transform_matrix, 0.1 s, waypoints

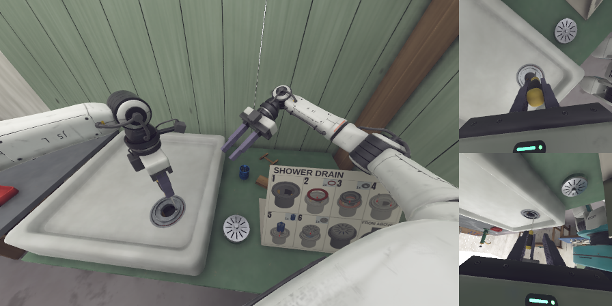R 499 -194 271, -14 83 -55, -98 -19 -3, 40. L 474 25 225, 0 0 -100, -97 -25 0, 29. Base. Head -25 42. Camera 146 -35 619, 68 -31 -67, -42 -91 0
right matrix: 0.124 -0.982 -0.141 0.499 -0.533 -0.186 0.825 -0.194 -0.837 -0.027 -0.546 0.271; gripper: 0.040
left matrix: 0.249 -0.969 -0.001 0.474 -0.969 -0.249 -0.001 0.025 0.000 0.001 -1.000 0.225; gripper: 0.029
base: 0.000 0.000 0.000
head: -0.429 0.734

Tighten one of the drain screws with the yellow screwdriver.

right matrix: 0.123 -0.982 -0.141 0.500 -0.532 -0.185 0.826 -0.194 -0.838 -0.027 -0.545 0.270
left matrix: 0.476 -0.880 0.000 0.474 -0.880 -0.476 0.000 0.026 0.000 0.000 -1.000 0.226; gripper: 0.000
head: -0.426 0.733
